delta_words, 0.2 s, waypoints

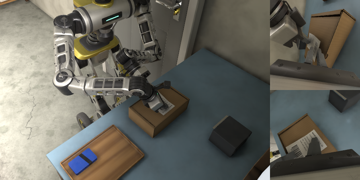R 148 798 644, 59 78 19, 32 -1 -95, 0. L 95 794 707, 60 50 -63, -34 87 36, 13. Base. Camera 889, 2 74 68, 100 -2 0

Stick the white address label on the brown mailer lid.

R down 3 tipaway 0 L left 5 up 1 away 5 tipaway 0 B500500500
